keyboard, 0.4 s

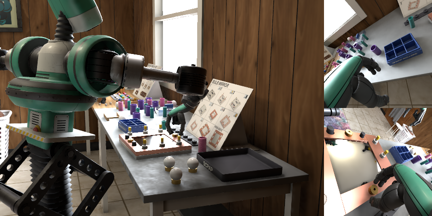R 60 403 1529, -1 100 1, -86 -1 52, 31, tips 15 24 125, 23 70 126, 6 70 126, -10 40 66, -21 39 60. L -339 307 1781, 1 100 0, -80 1 -60, 61, tips 15 -9 125, 24 -85 125, 6 -84 125, -10 -41 66, -21 -39 60. Base. Camera 1222, 0 19 98, 100 1 0

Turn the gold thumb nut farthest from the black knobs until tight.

R> a3 f2 s1 i1 q46
